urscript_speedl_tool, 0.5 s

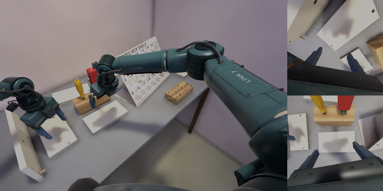R -185 425 453, -30 93 22, 61 0 80, 110. L -358 463 322, 14 99 -1, 21 -2 98, 80. Base. Head -22 42. Camera 580, 0 67 74, 100 0 0

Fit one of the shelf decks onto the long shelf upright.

speedl(in_tool([-0.009, 0.000, 0.089, 0.00, 0.00, 0.00]), a=5) # right
rq_move(1) # right
speedl(in_tool([0.000, 0.000, 0.000, 0.00, 0.00, 0.00]), a=5) # left
rq_move(70) # left
set_base([0.000, 0.000, 0.000])
set_head([0.00, 0.00])
